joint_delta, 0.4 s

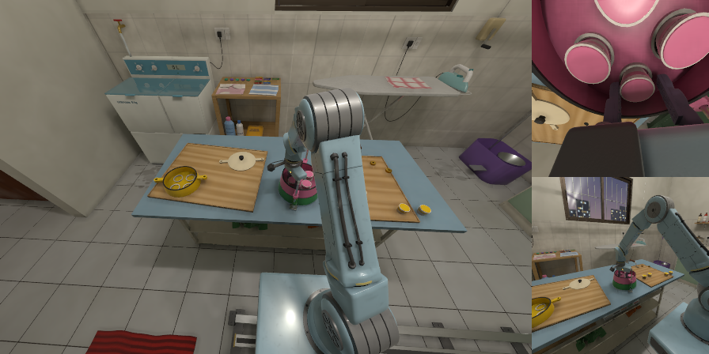R joints -21 37 -13 104 0 47 49, 555 103 89, 0 0 -100, -87 -50 0, 46. Torso joints 468. Base. Camera 19 188 675, 67 3 -74, 4 -100 0

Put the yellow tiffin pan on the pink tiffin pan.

R497481499485476543482500 B500500500
